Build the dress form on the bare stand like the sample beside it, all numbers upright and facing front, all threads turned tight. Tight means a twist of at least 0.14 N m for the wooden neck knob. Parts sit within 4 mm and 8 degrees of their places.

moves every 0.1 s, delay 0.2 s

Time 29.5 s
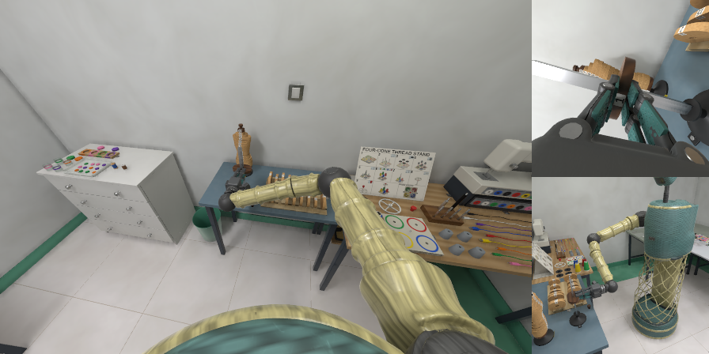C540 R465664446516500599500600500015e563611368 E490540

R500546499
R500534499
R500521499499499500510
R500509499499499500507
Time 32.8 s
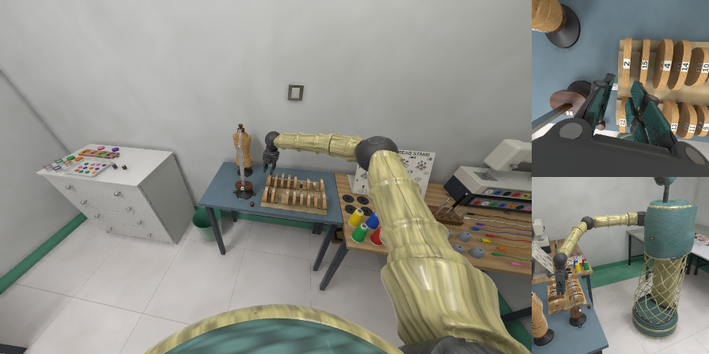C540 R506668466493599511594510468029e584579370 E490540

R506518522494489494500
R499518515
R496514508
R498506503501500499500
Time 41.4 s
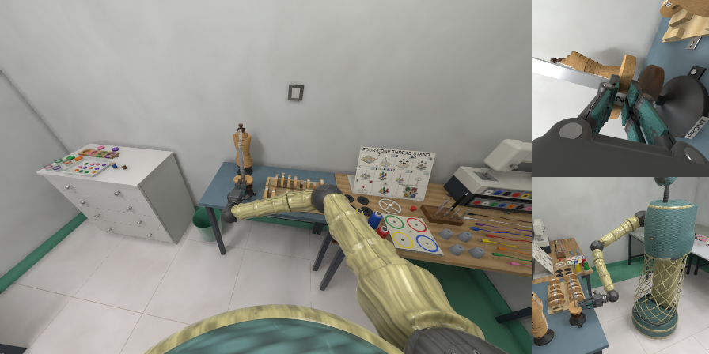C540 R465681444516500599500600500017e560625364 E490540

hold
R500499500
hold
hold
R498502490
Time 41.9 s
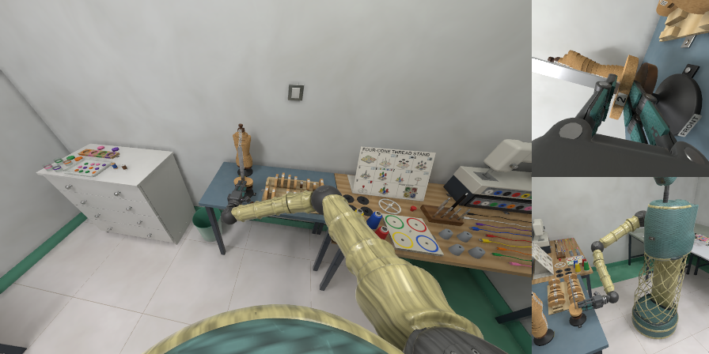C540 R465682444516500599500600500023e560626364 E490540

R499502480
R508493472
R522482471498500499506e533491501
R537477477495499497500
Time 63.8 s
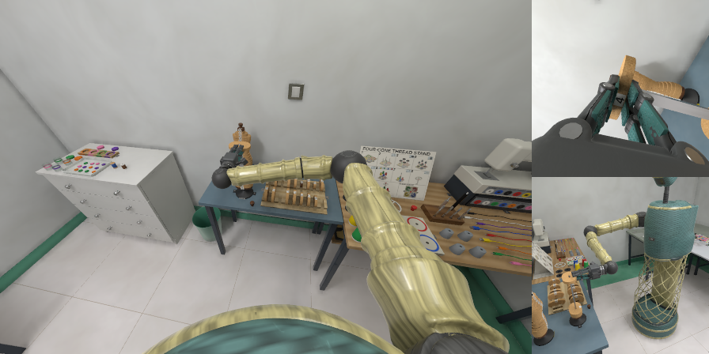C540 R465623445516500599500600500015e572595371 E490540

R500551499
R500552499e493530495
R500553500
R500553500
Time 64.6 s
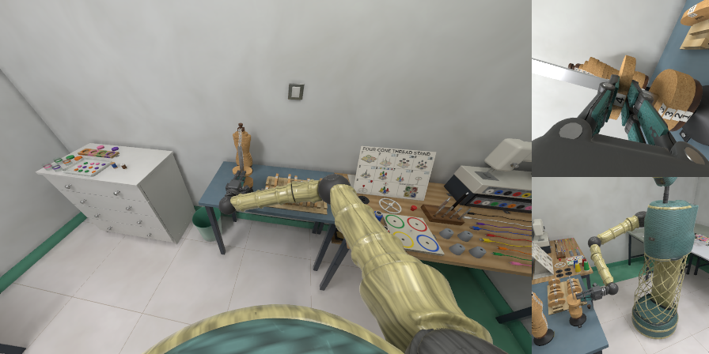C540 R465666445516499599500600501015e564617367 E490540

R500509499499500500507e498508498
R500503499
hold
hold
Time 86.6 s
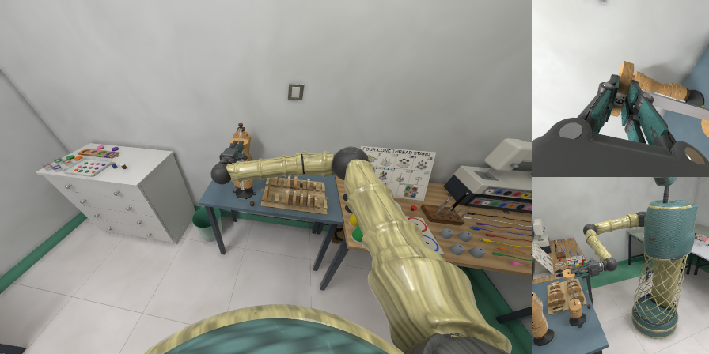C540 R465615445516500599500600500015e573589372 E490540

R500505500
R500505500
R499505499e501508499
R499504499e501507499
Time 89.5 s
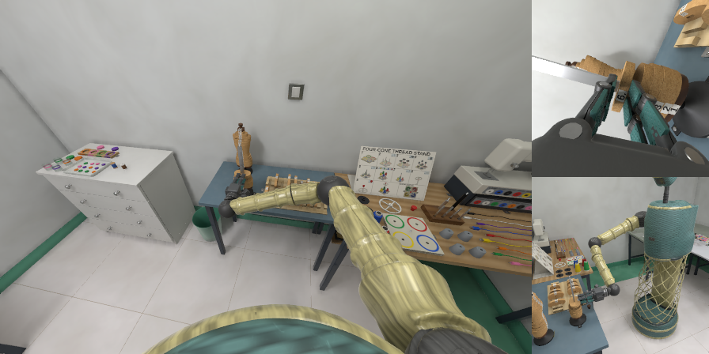C540 R465665439516500599500600500022e568616367 E490540

R555490487486496491500e566474494
R556493494480493488500e569464491
R551496497476491486500e566461487
R548497499474489487500
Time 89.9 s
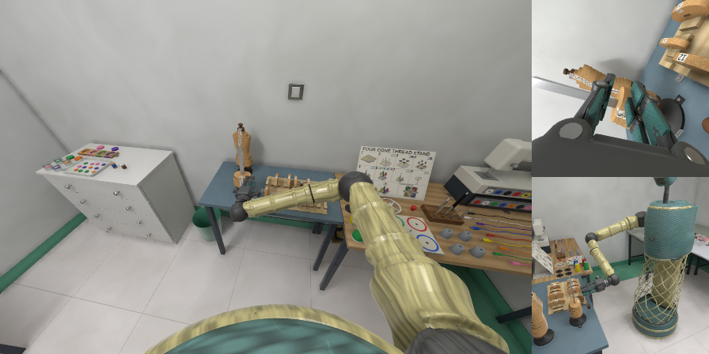C540 R485661430511515598511598484028e594604365 E490540

R546499499473488488500
R544501499474486488500
R542502500474484489500e547460477
R540502500474482490500e540465478
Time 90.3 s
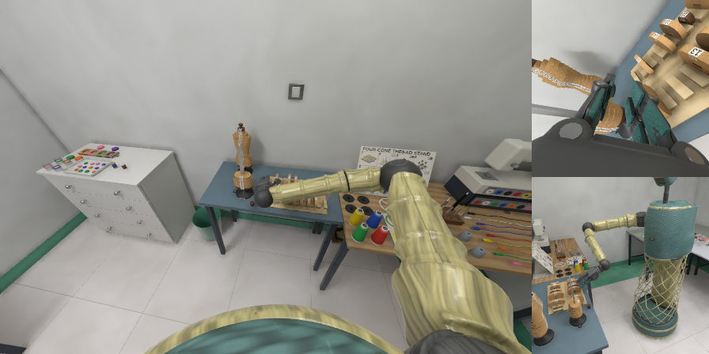C540 R506661430501549587535581454028e618586357 E490540

R538502500475481491500
R535502500478481491500
R533504500480482491500e516475487
R531504501481482492500e510482491
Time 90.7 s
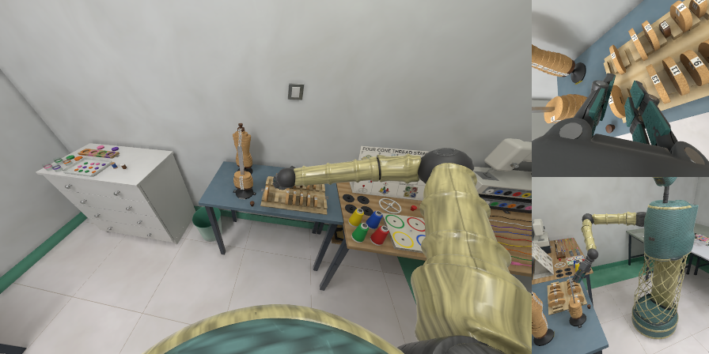C540 R523663430490578562561554442028e632572348 E490540

R529504501481481492500e505487495
R529504501482481492500
R531507500483480491500
R535509501483479490500
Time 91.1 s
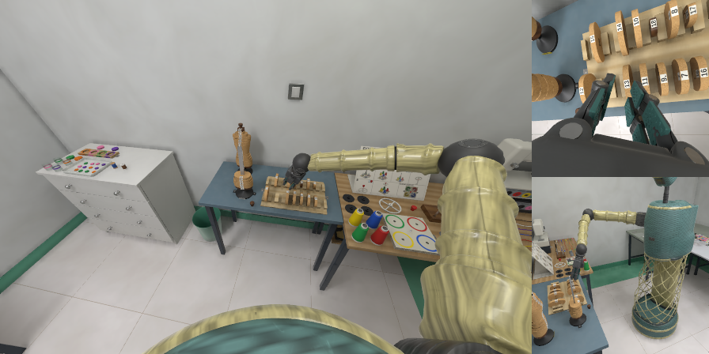C540 R536665430488593535582529451028e635566345 E490540

R539513501483479490500
R543520501485481491500
R543525501489486492500
R531524501495493495500
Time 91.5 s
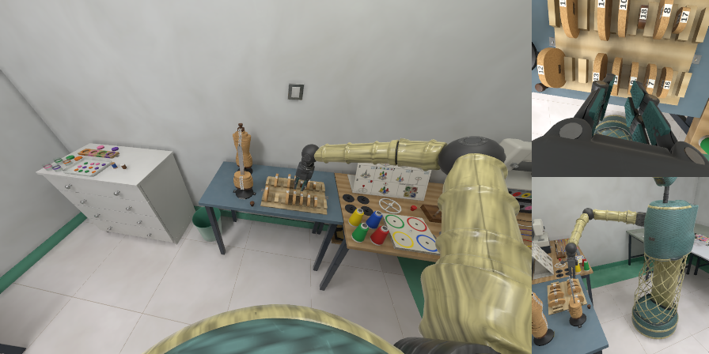C540 R553670430494600508596507475028e634567347 E490540

R515520501499498498500
R505511500
hold
hold
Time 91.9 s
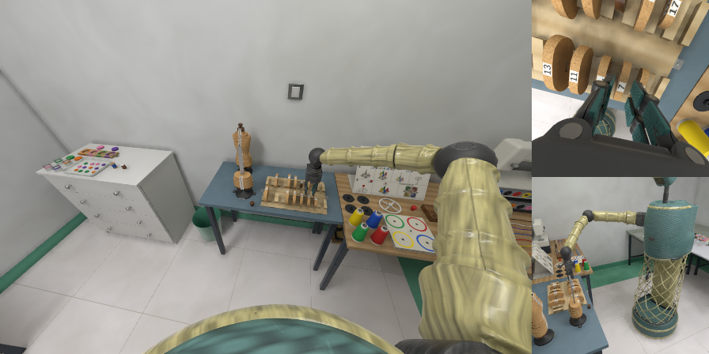C540 R564680431499600500599501484028e634571347 E490540

hold
hold
R499506500e500505500
R499512499e498508502
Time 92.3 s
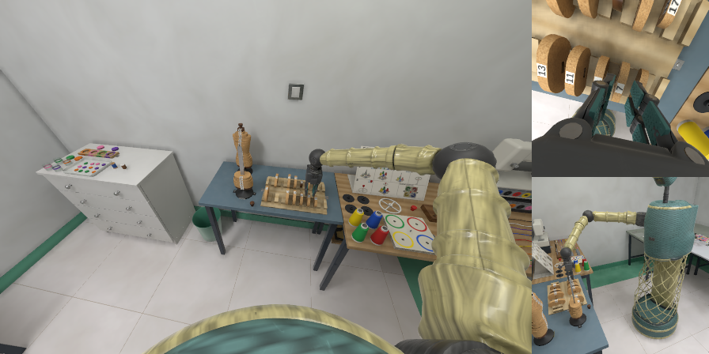C540 R564680431500600500599500484028e634571347 E490540

R499518499e497511503
R499520500
R499517500
R500511499
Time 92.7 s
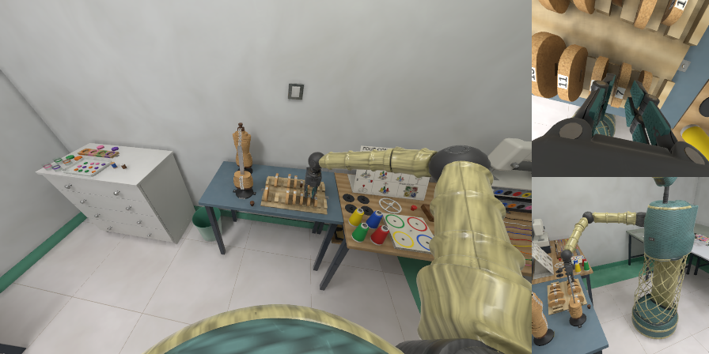C540 R564687431500600500599500484028e633575348 E490540

R500504500
hold
hold
R499499499500500500471
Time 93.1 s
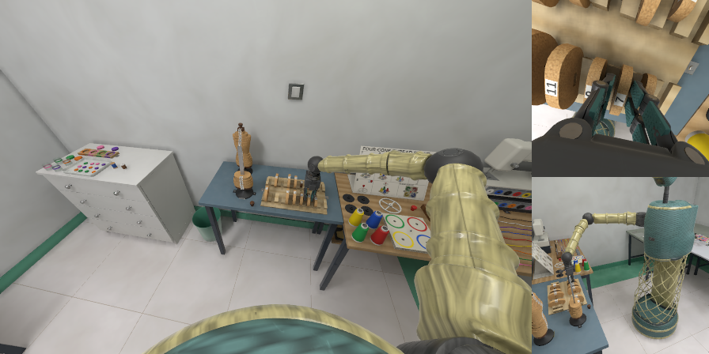C540 R564690431500600500599500484028e632576349 E490540

hold
hold
R500500500
hold
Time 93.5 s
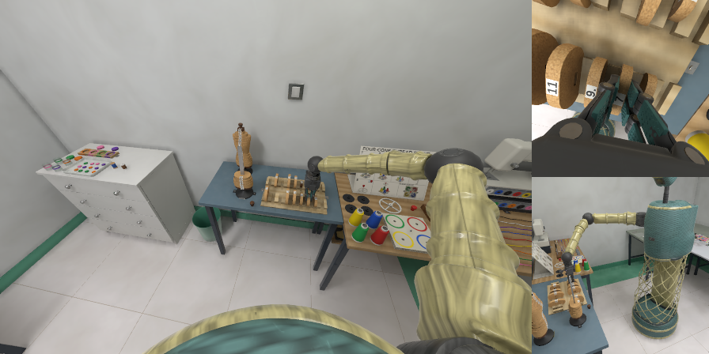C540 R564690431500600500599500484015e632576349 E490540

hold
R499489499
R499476499
R500463500
R498454500
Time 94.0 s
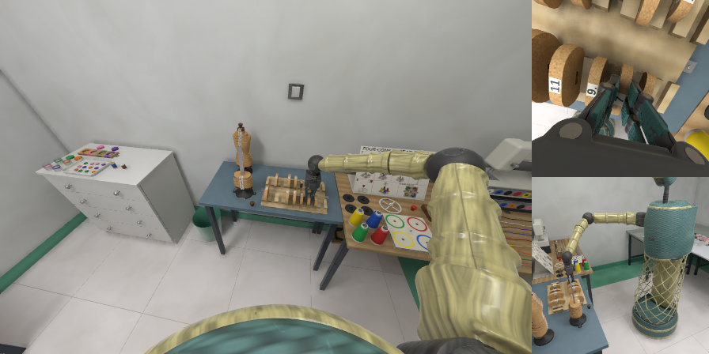C540 R564685431500600500599500484015e633574347 E490540

R493446501502502501500
R486442501505504504500
R477443502510509507500
R470447503514513511500
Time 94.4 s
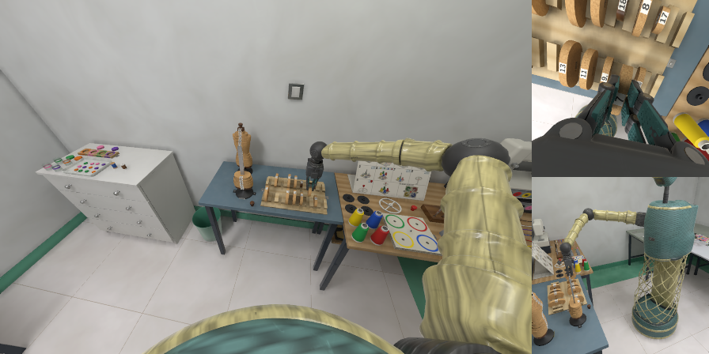C540 R561663431497600505598504481015e638564343 E490540

R466453504518516514500e517491483
R465459504520517515500e515496485
R465465504520517515500e511498489
R465468504520517514500e505500495
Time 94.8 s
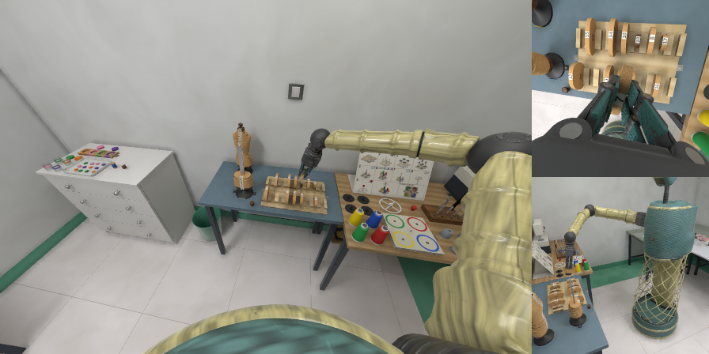C540 R547641433483593532588529463015e644558337 E490540

R465473504520517514500
R465475504520516514500
R464475505520516514500
R462476505520517514500e485517517
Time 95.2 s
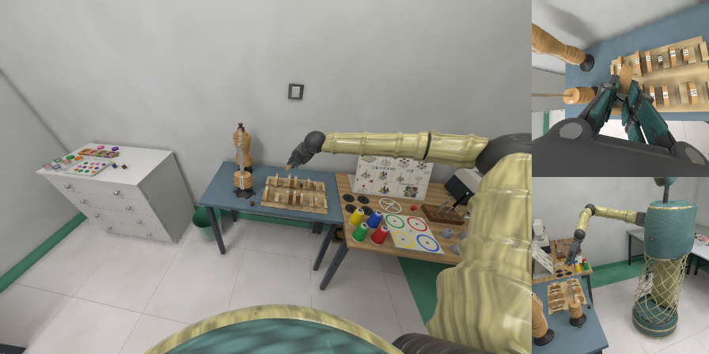C540 R532628435477575563568558456015e645559336 E490540

R460477506521518514500e477524524
R457478506522518514500
R455478507523519515500
R453479507523519515500
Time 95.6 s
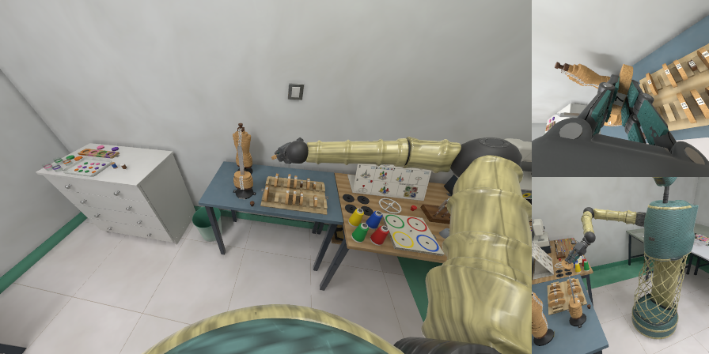C540 R515618437484548587541583462015e635567346 E490540

R451482507522519515500e437527539
R449484507522518514500e429528538
R446487508519516512500
R443491508515513510500
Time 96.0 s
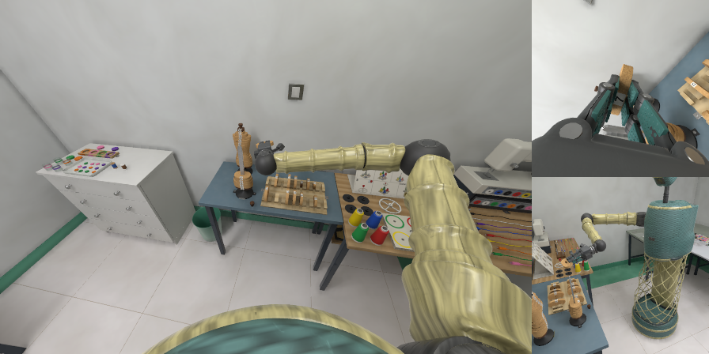C540 R495609440503515599512598484015e609577362 E490540

R448497508510509506500e435517519
R457505507506505503500
R469510507
R478513505
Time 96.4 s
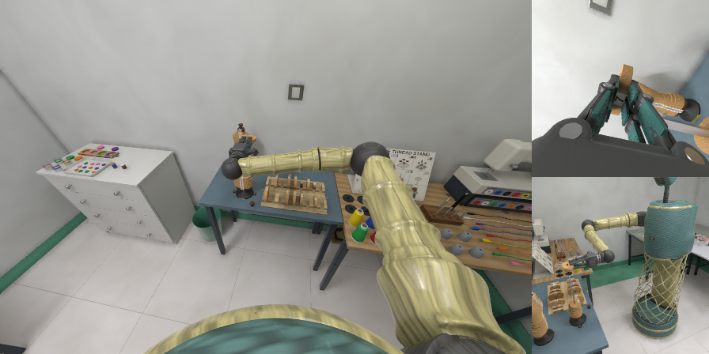C540 R473608444516501599500600499015e581585370 E490540

R486512504
R491511502
hold
R499502500
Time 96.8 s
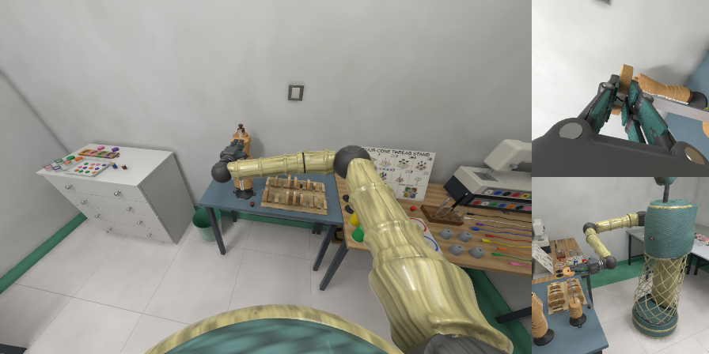C540 R466613446516500599500600500015e573588372 E490540

hold
hold
hold
R500502500
R500504500
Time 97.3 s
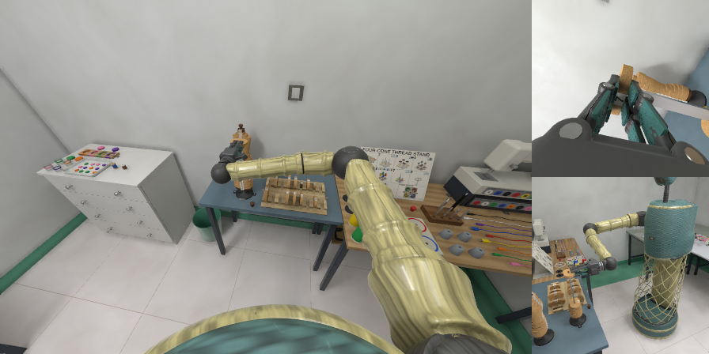C540 R465614446516500599500600500015e573588372 E490540

R499505499
R499505499
R500505500
R500505500
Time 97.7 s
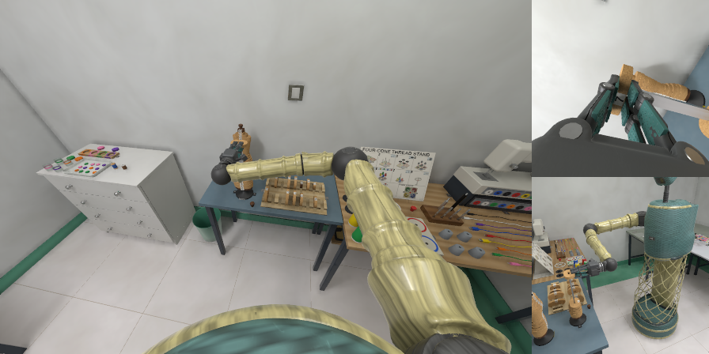C540 R465616446516500599500600500015e572589372 E490540

R500505499
R499505499
R499505500
R500505500
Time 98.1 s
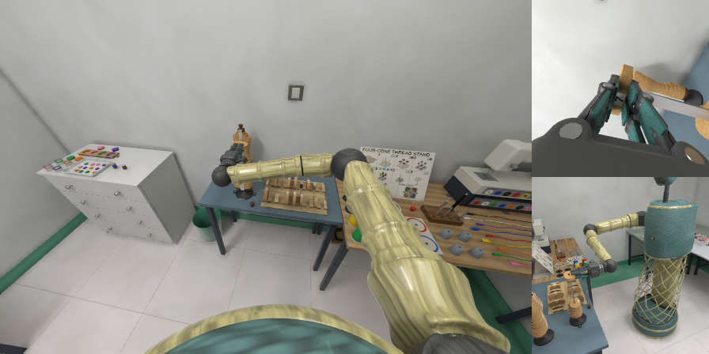C540 R465618445516500599500600500015e572590372 E490540

R500503500
hold
hold
R500509500
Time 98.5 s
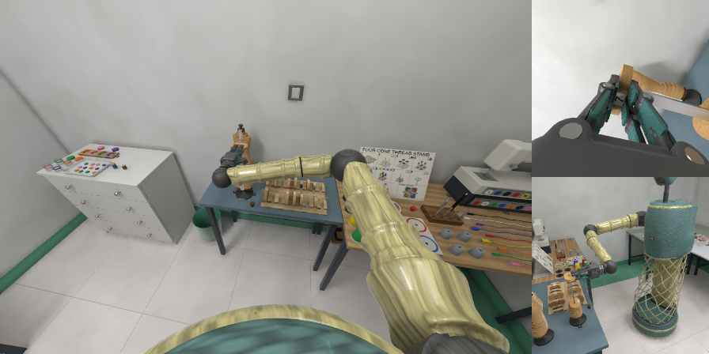C540 R465620446516500599500600500015e572591371 E490540

R500521500
R500535500
R500544500e494526497
R500550499e493530496
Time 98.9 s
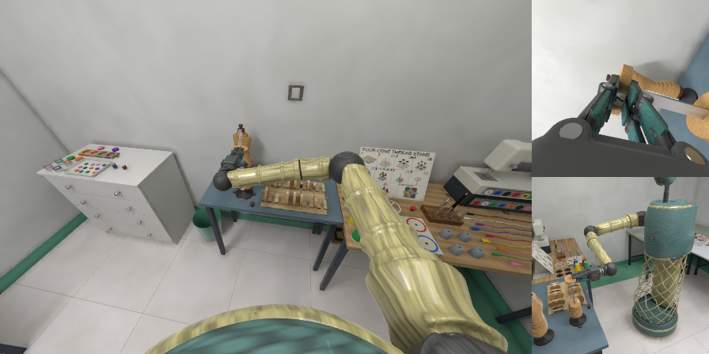C540 R465629446516500599500600500015e570595371 E490540

R500552499e493529495
R499550499
R499545499
R500534499
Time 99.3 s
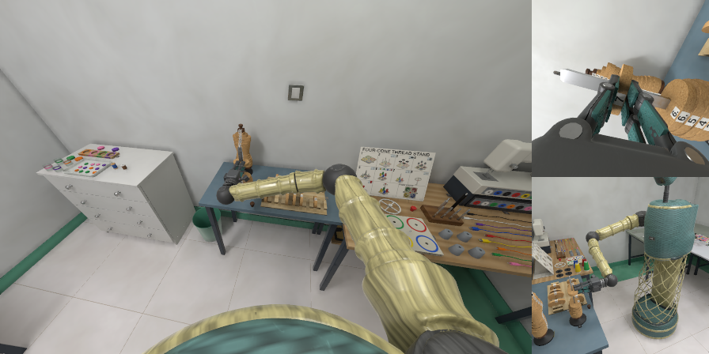C540 R465651446516500599500600500015e567608369 E490540

R500521499500500500510
R500509499499500500507
R500503500
hold
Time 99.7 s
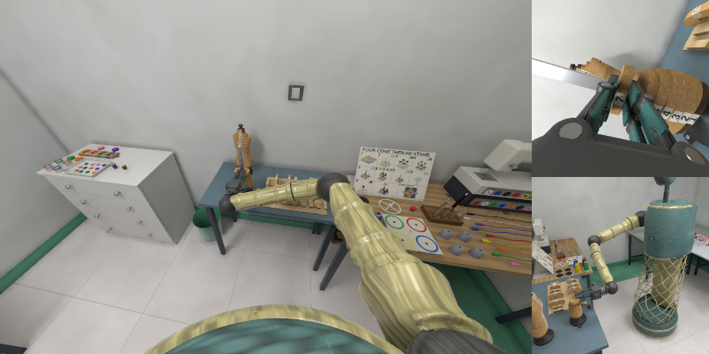C540 R465662445516500599500600500023e564613368 E490540

hold
hold
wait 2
R498502488
R499503477
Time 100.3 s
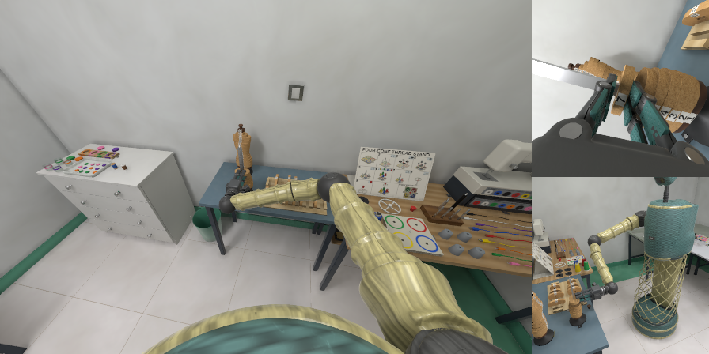C540 R465662446516501599500600499022e564613368 E490540

R515497473e522500498
R536490476498499498506e543493497
R555489490491498494500
R563492505484498491500
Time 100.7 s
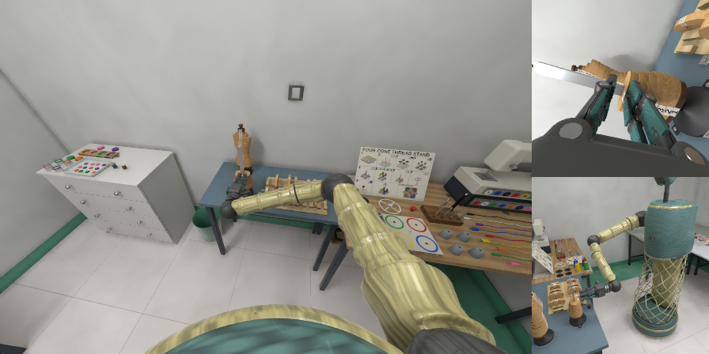C540 R472661435515502599501600498025e575612367 E490540

R563496513478496488500
R559499515473493486500e564459486
R556501516470490487500e558459483
R552503516470488488500e552460481
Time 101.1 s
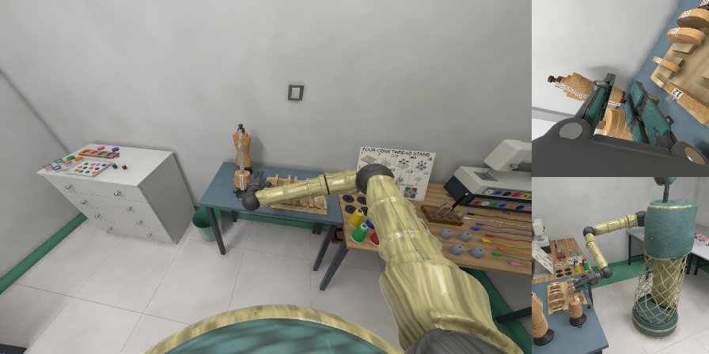C540 R499659439511530595520593468029e603596363 E490540

R549504516471485490500e546460480
R545505515472483491500e536464482
R541504514475482492500
R536503513477481493500
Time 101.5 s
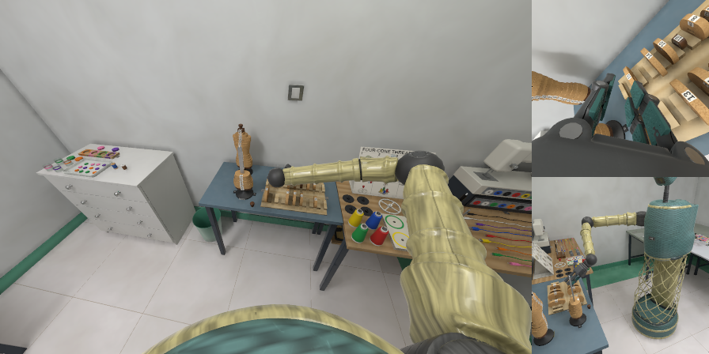C540 R520661446501566575545567441029e622580355 E490540

R531505511480482494500e510482493
R527505511482483494500
R527506510483482493500
R526504510484481493500
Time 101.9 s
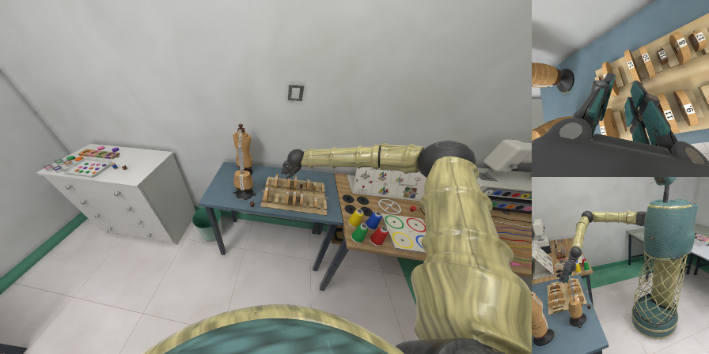C540 R535664452491586550568542439029e627571352 E490540

R526506509484480493500
R528509510483479492500
R533512512483477491500e483513511
R538514515484477490500e478518514
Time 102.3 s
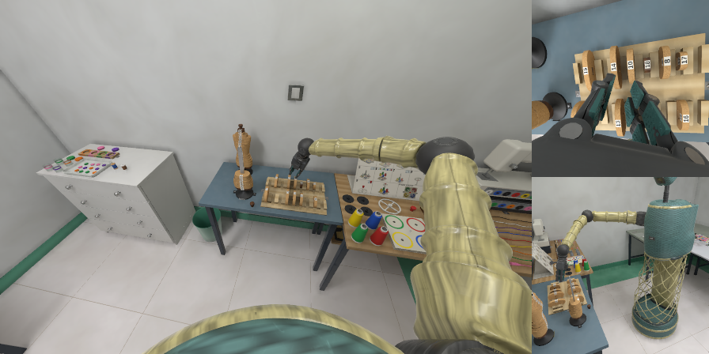C540 R547667457490597524587520456029e624571354 E490540

R544521517486480491500
R543527518490484493500
R531527513495491495500
R515522507
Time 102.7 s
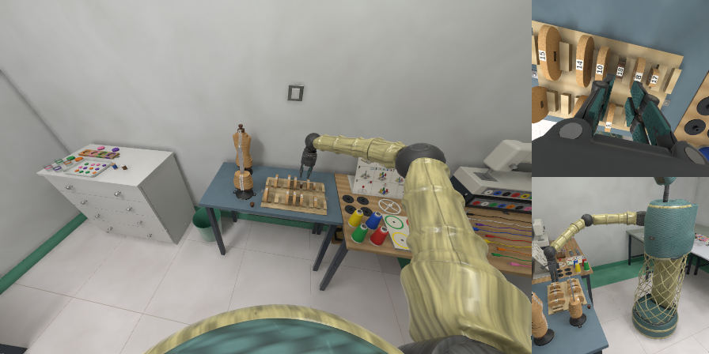C540 R566676464498600501598502482029e614580360 E490540

R506512502
hold
hold
hold
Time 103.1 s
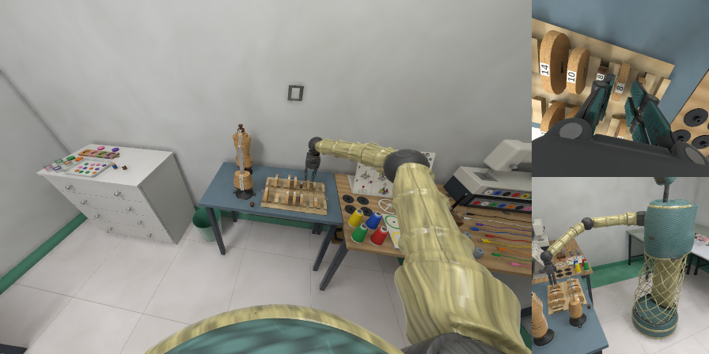C540 R570682467499600500599500484029e611584361 E490540

R500506500
R499513500
R499519499
R499520500
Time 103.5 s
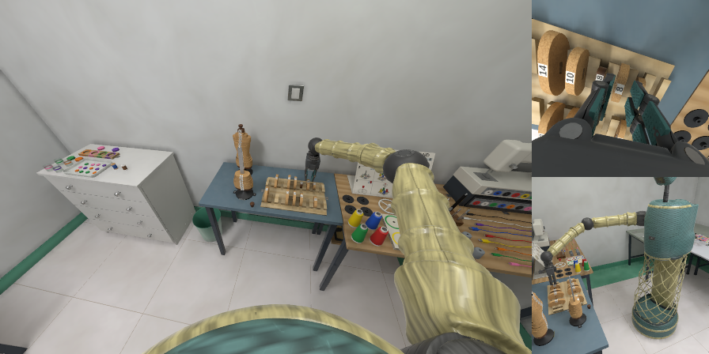C540 R569685467500600500599500484029e610586361 E490540

R500516500
R500511499
hold
R499500500
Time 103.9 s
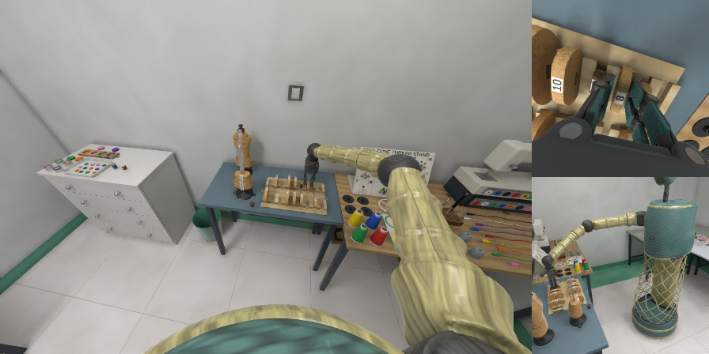C540 R570693466500600500599500484029e608590361 E490540

R499499500500500500471
hold
hold
hold
